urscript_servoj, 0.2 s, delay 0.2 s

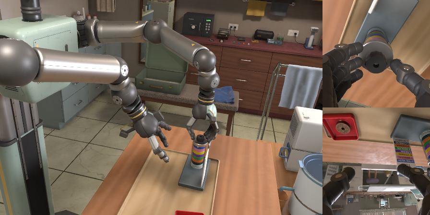R joints 111 33 -113 115 -56 -20 59, 602 -82 226, 54 19 -82, -34 94 0, 62, tips 0 -41 145, 23 103 129, 0 39 147, -23 102 129. L joints 100 12 -113 54 -78 21 161, 673 147 169, 0 0 -100, -88 -48 0, 39, tips 0 29 145, 23 -27 147, 0 -27 146, -23 -27 147. Torso joints 817. Base. Camera 830 -825 760, -29 85 -44, 94 35 6
servoj([1.9289, 0.5820, -1.9649, 2.0088, -0.9696, -0.3430, 1.0245]) # right
rq_move(129) # right
set_thumb([0.000, -0.041, 0.145]) # right
set_index([0.023, 0.103, 0.129]) # right
set_middle([0.000, 0.039, 0.147]) # right
set_ring([-0.023, 0.102, 0.129]) # right
servoj([1.7469, 0.2025, -1.9801, 0.9408, -1.3603, 0.3586, 2.8104]) # left
rq_move(176) # left
set_thumb([0.000, 0.029, 0.145]) # left
set_index([0.023, -0.027, 0.147]) # left
set_middle([0.000, -0.027, 0.146]) # left
set_ring([-0.023, -0.027, 0.147]) # left
set_torso([0.817])
set_base([0.000, 0.000, 0.0000])

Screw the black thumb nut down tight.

rq_move(128) # right
set_ring([-0.023, 0.102, 0.130]) # right
servoj([1.7368, 0.2045, -1.9565, 0.9331, -1.3767, 0.3381, 2.9007]) # left
rq_move(178) # left
set_thumb([0.000, 0.028, 0.145]) # left
set_base([0.000, 0.000, 0.0001])
